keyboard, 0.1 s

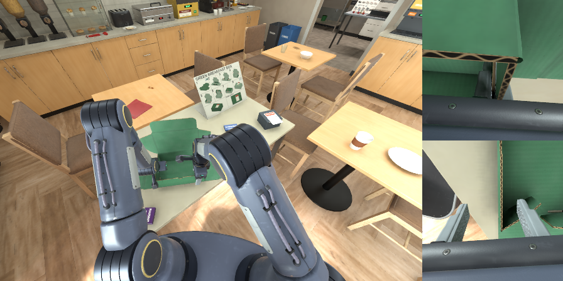R -69 684 381, -18 98 1, -21 -5 98, 64. L -286 762 479, -8 84 53, -99 0 -14, 3. Base. Camera 780, 0 75 66, 100 0 0

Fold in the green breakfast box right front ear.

R> d10 i3 q5 l2 L> x3
